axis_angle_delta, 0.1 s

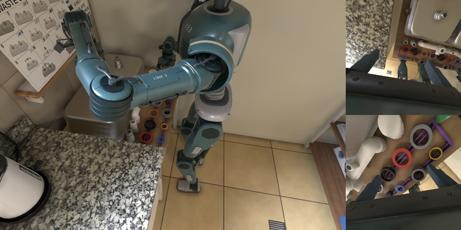R 273 -287 121, 11 0 -99, -58 -81 -7, 110. L 431 218 448, 0 0 -100, 1 -100 0, 110. Base. Camera 73 738 927, 9 -64 -77, -99 -16 2

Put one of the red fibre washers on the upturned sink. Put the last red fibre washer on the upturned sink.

right position: 0.9 -0.1 -2.5; rotation: 0.10 0.94 -0.31 3.2; gripper: 8.4
left position: -1.0 -0.5 -3.1; rotation: 0.00 0.00 1.00 2.5
